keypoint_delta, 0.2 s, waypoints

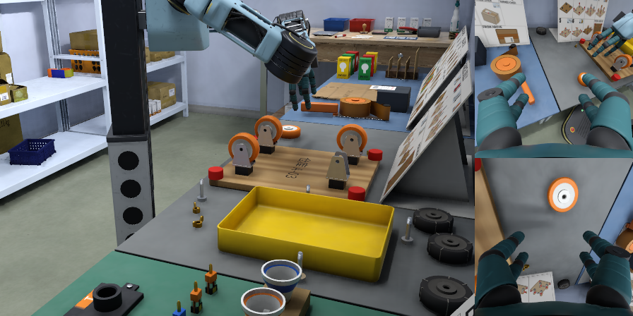R 196 339 1466, 21 97 15, 28 -21 94, 86, tips 19 -51 131, 19 51 131, -19 51 131, -19 -51 131. L 174 269 1786, 55 50 -67, -70 -17 -70, 83, tips 19 50 131, 19 -50 131, -19 -50 131, -19 50 131. Base. Camera 1316, 0 34 94, 100 1 0

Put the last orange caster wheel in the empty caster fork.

R498508511536495495438509512t500500500i500500500m500500500r500500500 L500500500496499497503501503t500500500i500500500m500500500r500500500 B500500500
